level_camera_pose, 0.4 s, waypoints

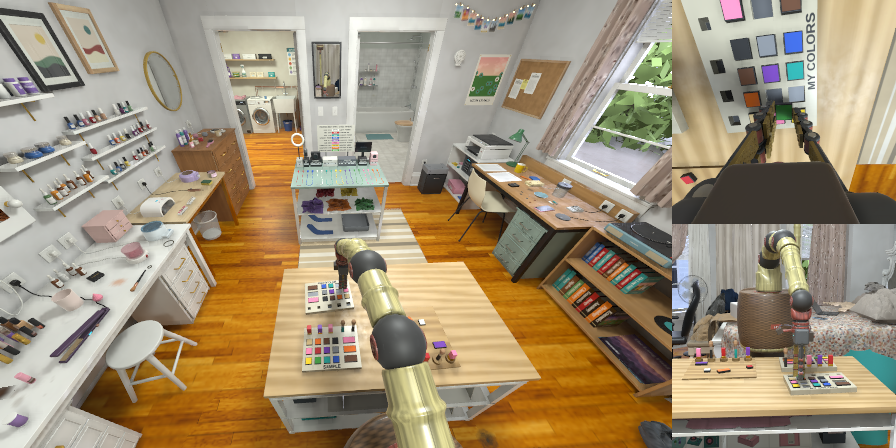R 38 1027 777, 1 100 -2, -7 2 100, 27. Base. Camera 1091, 0 62 79, 100 0 0
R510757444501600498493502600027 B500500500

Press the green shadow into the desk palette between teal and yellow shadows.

R503760450501600499487501599018
